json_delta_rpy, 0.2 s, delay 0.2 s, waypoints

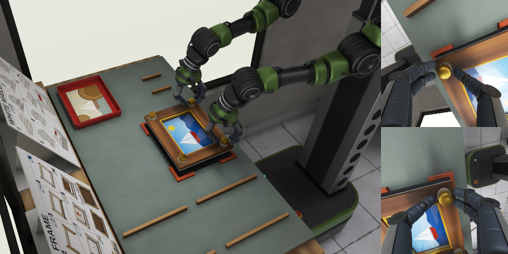R 622 -149 959, -14 1 -99, -98 12 14, 31, tips 0 -25 145, 12 23 147, -12 23 147. L 621 68 960, -12 6 -99, 86 -49 -14, 31, tips 0 25 145, 12 -23 147, -12 -23 147. Base. Camera 1182 752 1886, -37 -60 -71, -87 49 5

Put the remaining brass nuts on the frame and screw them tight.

{"right": {"position": {"x": 0.7, "y": -0.4, "z": 0.0}, "rotation": {"roll": 0.0, "pitch": -0.3, "yaw": 1.6}, "grip": 0.23, "thumb": {"thumb_x": 0.0, "thumb_y": -0.2, "thumb_z": 0.0}, "index": {"index_x": 0.0, "index_y": -3.0, "index_z": 0.0}, "middle": {"middle_x": 0.0, "middle_y": -2.0, "middle_z": 0.0}}, "left": {"position": {"x": 0.1, "y": -0.1, "z": -0.1}, "rotation": {"roll": 0.0, "pitch": -0.1, "yaw": 1.6}, "grip": 0.23, "thumb": {"thumb_x": 0.0, "thumb_y": -2.0, "thumb_z": 0.0}, "index": {"index_x": 0.0, "index_y": 2.0, "index_z": 0.0}, "middle": {"middle_x": 0.0, "middle_y": 2.0, "middle_z": 0.0}}, "base": {"forward": 0.7, "left": 0.2, "turn_left": 0.0}}
